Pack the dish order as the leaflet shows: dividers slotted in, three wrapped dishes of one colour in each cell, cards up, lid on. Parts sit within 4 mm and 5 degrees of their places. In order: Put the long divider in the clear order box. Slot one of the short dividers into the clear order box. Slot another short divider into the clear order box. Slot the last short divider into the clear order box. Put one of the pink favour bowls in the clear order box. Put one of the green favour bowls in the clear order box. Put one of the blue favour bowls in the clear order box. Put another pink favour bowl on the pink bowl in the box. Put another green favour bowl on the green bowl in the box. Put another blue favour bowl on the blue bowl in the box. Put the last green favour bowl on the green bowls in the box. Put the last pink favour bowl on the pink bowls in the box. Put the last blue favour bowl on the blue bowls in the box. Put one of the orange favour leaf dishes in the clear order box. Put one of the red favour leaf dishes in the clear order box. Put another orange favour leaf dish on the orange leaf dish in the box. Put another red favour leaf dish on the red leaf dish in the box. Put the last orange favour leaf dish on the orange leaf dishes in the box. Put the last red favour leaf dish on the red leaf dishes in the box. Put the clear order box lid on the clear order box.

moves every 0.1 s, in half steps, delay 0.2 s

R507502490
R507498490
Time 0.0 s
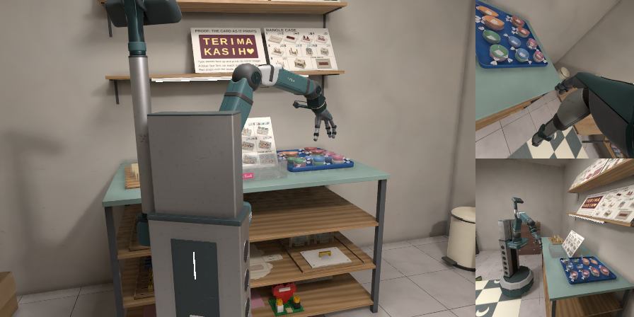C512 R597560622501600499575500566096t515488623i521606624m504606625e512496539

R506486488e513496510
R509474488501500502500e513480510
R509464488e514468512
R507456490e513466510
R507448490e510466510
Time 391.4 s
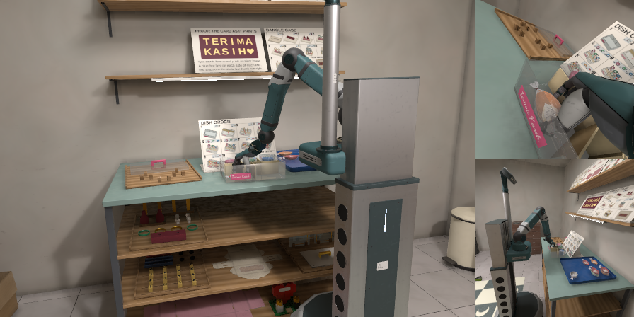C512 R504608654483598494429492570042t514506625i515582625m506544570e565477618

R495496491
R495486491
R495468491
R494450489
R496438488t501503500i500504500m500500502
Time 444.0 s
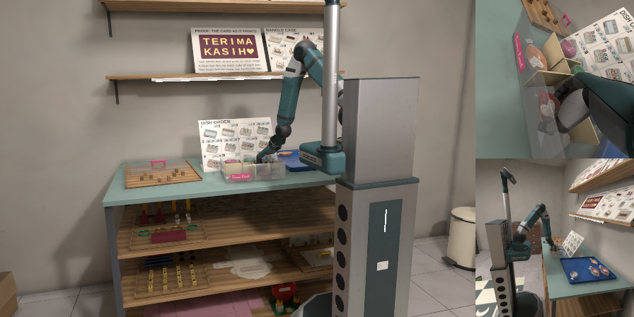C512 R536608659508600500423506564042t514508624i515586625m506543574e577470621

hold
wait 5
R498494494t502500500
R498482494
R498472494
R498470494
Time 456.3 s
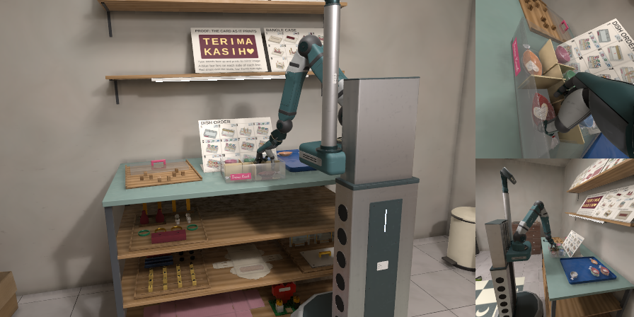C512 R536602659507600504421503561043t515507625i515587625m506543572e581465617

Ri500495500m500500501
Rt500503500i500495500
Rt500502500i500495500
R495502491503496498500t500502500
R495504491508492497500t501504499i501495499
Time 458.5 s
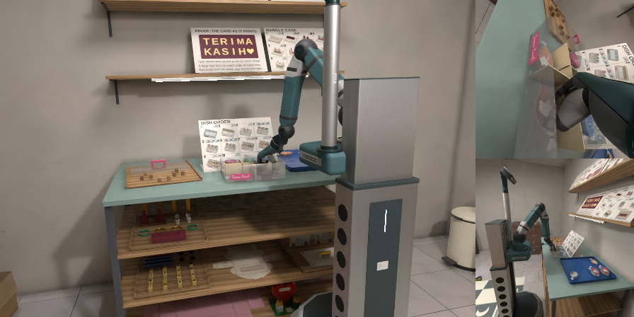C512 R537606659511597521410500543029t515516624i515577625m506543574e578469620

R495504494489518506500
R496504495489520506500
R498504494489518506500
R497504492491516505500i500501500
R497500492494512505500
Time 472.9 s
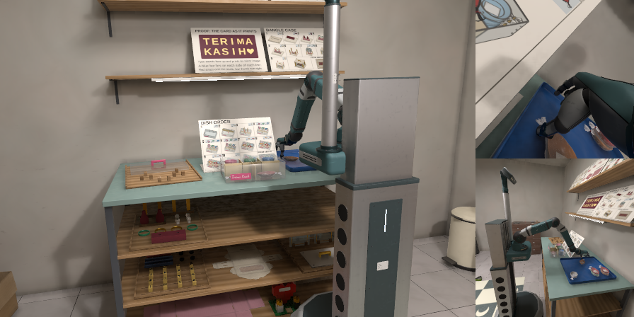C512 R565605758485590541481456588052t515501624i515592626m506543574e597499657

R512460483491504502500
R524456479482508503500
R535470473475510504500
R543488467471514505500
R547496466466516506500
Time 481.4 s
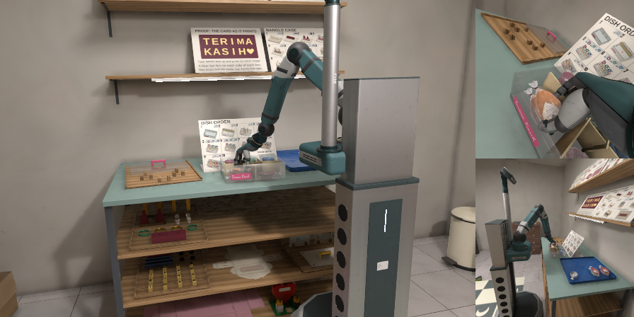C512 R506602654482597487437499577039t515509624i515583626m506544570e570472615

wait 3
Ri500498500m500500499
Rt500501500i500499500m500500499
Rt500498500i500502500m500500501
Rt500496500i500504500m500500501
Ri500503500
hold
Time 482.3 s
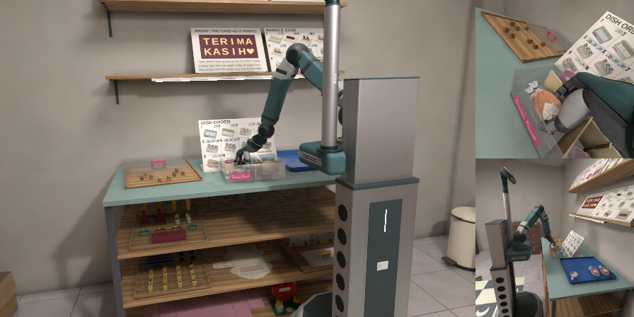C512 R506603654482597487437499577039t515509624i515583626m506544570e569473616

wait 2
Rt501497500i500501500
hold
R494496489
R496484488t501496500i500501500
R497464490
R497444490
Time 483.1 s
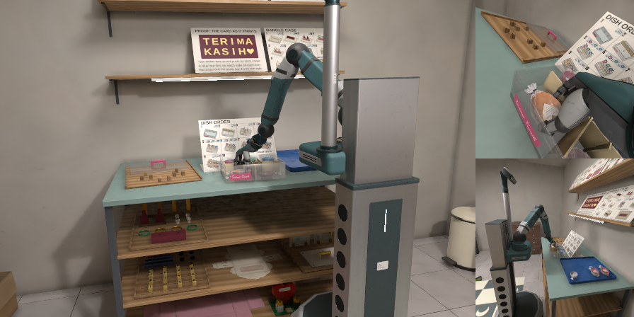C512 R506602654482597487437499577043t514507625i515586626m506544571e569473616

R497436490t502497499
R495446491t501500500m500500501
R494464489t500502500
R494484489m500500502
Rm500500502
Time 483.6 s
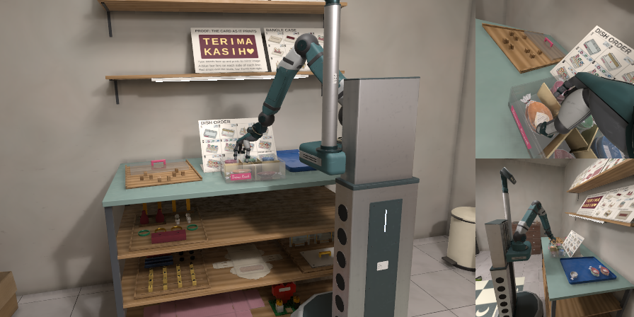C512 R506589654482597487437498577047t516504624i515587626m506544571e577465610

Rm500500502
hold
R500500493t500496500i500505500m500500501
R514500505504502499500
R535500519508502497500
R557502535509504495500
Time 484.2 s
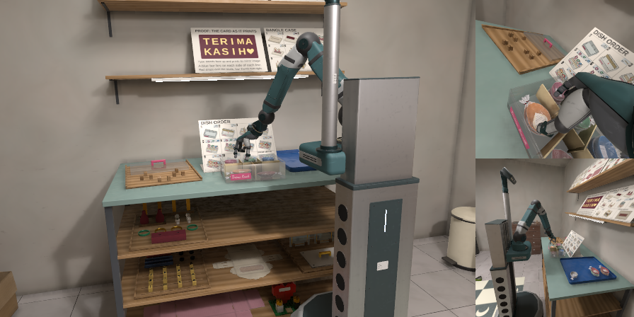C512 R507587655482598487437498578048t515504625i515590626m506543574e578464610

R571500546510506493500
R580500555511508491500
R584502557513508490500
R585502558511508489500
R585500561511508489500
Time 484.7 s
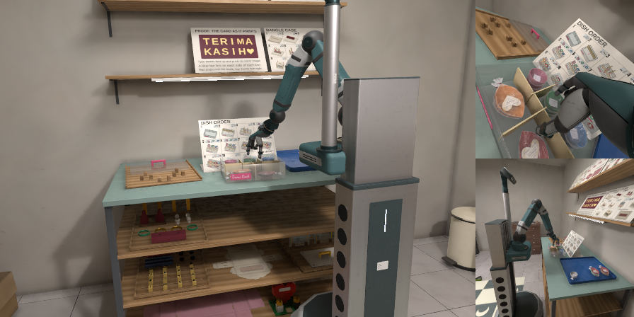C512 R525587668487599497441495580051t515502625i515592626m506543574e585462613

R586500563511508489500
R586502565511508489500
R585502568510508487500
R584502569509508488500
R583502572509508488500
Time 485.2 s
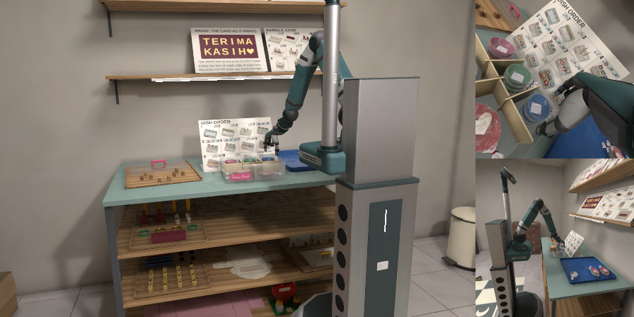C512 R545587684495600506445492583051t515502624i515592626m506543574e593461618

R581502576507508487500
R580502577507506487500
R577502580507506487500
R575504581506504488500
R575504584506504488500
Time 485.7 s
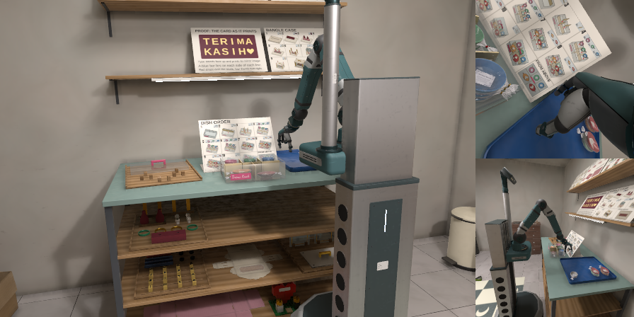C512 R568588707508599513450492586051t515502624i515592626m506543574e600463626

R572504584506504488500
R569502586506502488500
R565504588506502488500
R562504591504500489500
R561504592504500489500
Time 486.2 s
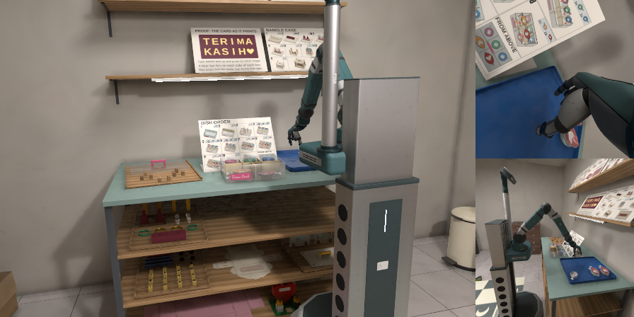C512 R587588730519597517452494588051t515502624i515592626m506543574e605470637

R558504592504500489500
R556506593504498489500
R553506595504498489500
R549504596505498491500
R546504596504498492500
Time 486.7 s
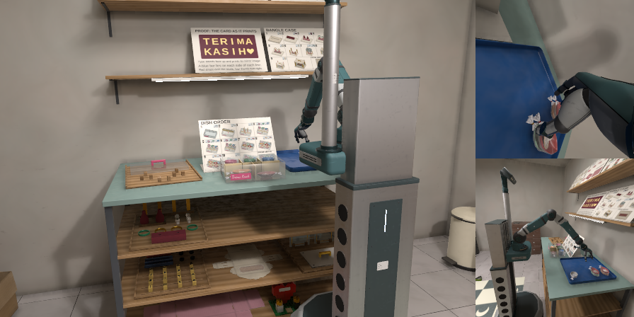C512 R601590756529594520451497587051t515502624i515592626m506543574e610482649

R541506590504496492500
R535506579504496492500
R525502556
R516500533503498498500
R509500511
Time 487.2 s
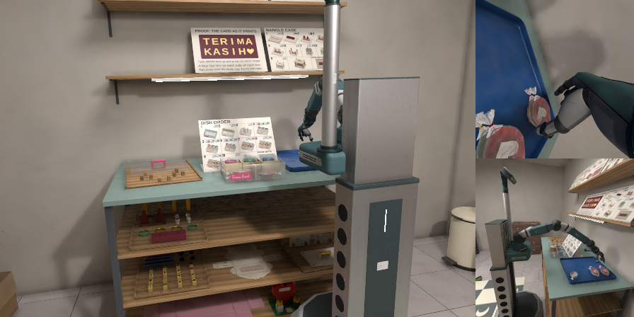C512 R611591779535591522449499586051t515502624i515592626m506543574e614503661

hold
hold
hold
R505506496
R513522500500500500500
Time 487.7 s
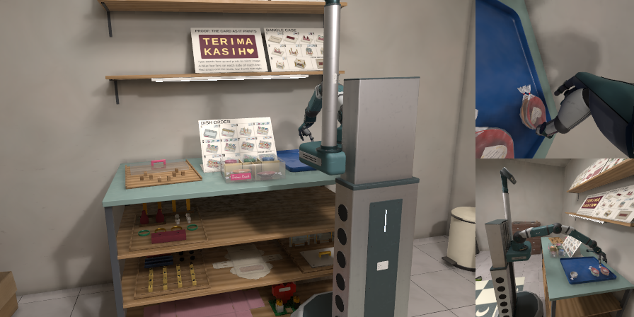C512 R613591784536590523449499586051t515502624i515592626m506543574e615509664

R520538503500502500500
R524548505
R524546505500502500500
R520536503
R512522499503502500500
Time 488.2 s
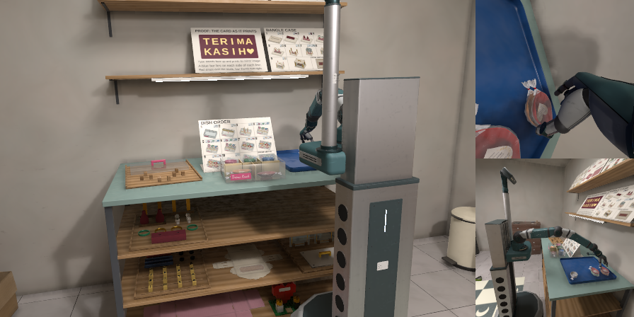C512 R616598786537590522450499586051t515502624i515592626m506543574e616516665

R508510494
hold
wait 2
Rt500504500i500496500
hold
Rt500504500i500496500
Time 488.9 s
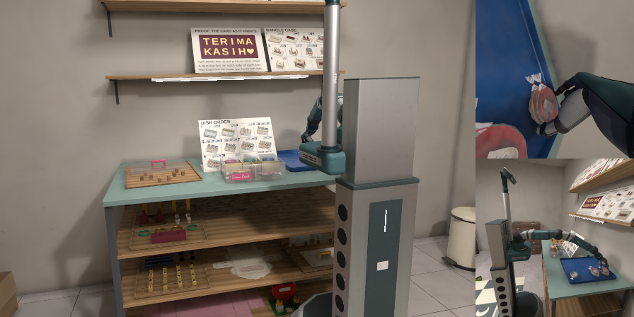C512 R618603787537590522451498587051t515502624i515592626m506543574e617523666

Rt500504500i500496500
Rt500504500i500496500
Rt500504500i500496500
R504498492t500504500i500496500
Rt500504500i500496500
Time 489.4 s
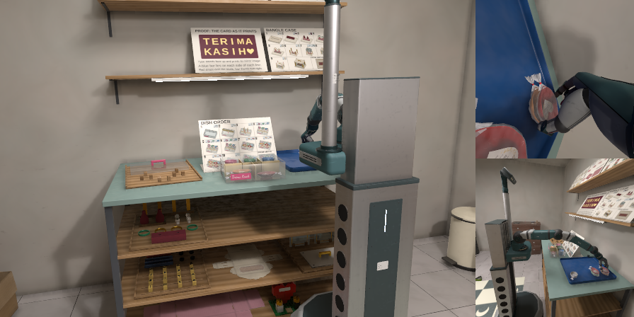C512 R618603787537590522451498587042t515508624i515585626m506543574e617523666

Ri500496500
Rt500502500i500497500m500500499
Rm500500498
Rt500503500i500497500m500500497
Rm500500497
R502492493
R502472493
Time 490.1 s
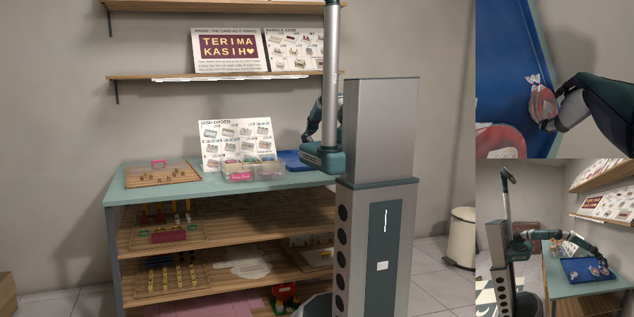C512 R618603787537590522451498587037t515510625i515582626m506544572e617522666

R503448490
R501426484500498500500
R490430470
R469470440500494500500
R454506414500492500500
